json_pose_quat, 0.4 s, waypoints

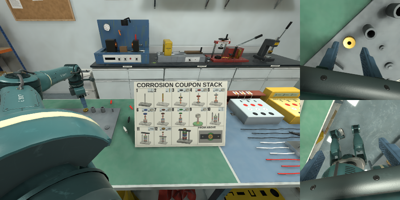R 335 -111 449, 0 0 -100, 0 -100 0, 110. L 246 764 69, -1 0 -100, -18 -98 1, 44. Base. Head 44 34. Camera 93 61 501, 60 57 -56, 69 -72 0
{"right": {"position": [0.335, -0.111, 0.449], "rotation": [0.000, -1.000, 0.000, 0.000], "gripper": 0.110}, "left": {"position": [0.246, 0.764, 0.069], "rotation": [0.002, 0.996, -0.089, -0.006], "gripper": 0.044}, "base": [0.000, 0.000, 0.000], "head": [0.766, 0.595]}

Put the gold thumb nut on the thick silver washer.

{"right": {"position": [0.335, -0.110, 0.449]}, "left": {"position": [0.244, 0.767, 0.028], "rotation": [0.002, 0.996, -0.089, -0.007]}}
